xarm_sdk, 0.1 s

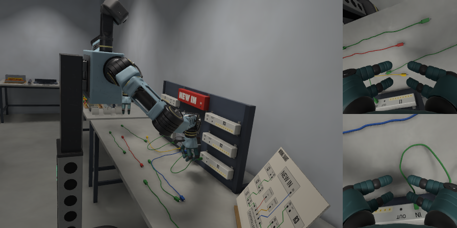R 441 -224 84, 5 -1 -100, 17 99 0, 24, tips 19 -20 109, 19 20 109, -19 20 109, -19 -20 109. L 284 407 173, 2 -1 -100, 29 96 -1, 24, tips 19 20 109, 19 -20 109, -19 -20 109, -19 20 109. Base. Camera -184 -1214 589, 44 87 -22, 90 -43 9
right.set_servo_cartesian([441.4, -223.7, 84.5, -179.9, 2.9, 170.3])
right.set_gripper_position(185)
right.move_thumb(18.6, -20.1, 109.0)
right.move_index(18.6, 20.4, 108.8)
right.move_middle(-18.6, 20.0, 109.0)
right.move_ring(-18.6, -20.2, 108.7)
left.set_servo_cartesian([283.7, 407.1, 172.7, -179.6, 1.5, 163.2])
left.set_gripper_position(186)
left.move_thumb(18.6, 20.2, 109.0)
left.move_index(18.6, -20.4, 108.8)
left.move_middle(-18.6, -20.4, 108.9)
left.move_ring(-18.6, 20.4, 109.0)
base.move(0.0, 0.0, 0.0)

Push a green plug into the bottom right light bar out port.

right.set_servo_cartesian([392.4, -258.3, 68.2, -180.0, 2.4, 155.3])
right.move_thumb(18.6, -20.0, 109.1)
right.move_index(18.6, 20.1, 108.7)
right.move_middle(-18.6, 19.7, 108.8)
right.move_ring(-18.6, -20.6, 108.6)
left.set_servo_cartesian([283.8, 406.9, 172.9, -179.7, 1.5, 163.2])
left.set_gripper_position(184)
left.move_thumb(18.6, 20.0, 109.0)
left.move_index(18.6, -20.6, 109.0)
left.move_middle(-18.6, -21.0, 109.1)
left.move_ring(-18.6, 21.0, 108.9)
base.move(0.2, 0.0, 0.0)
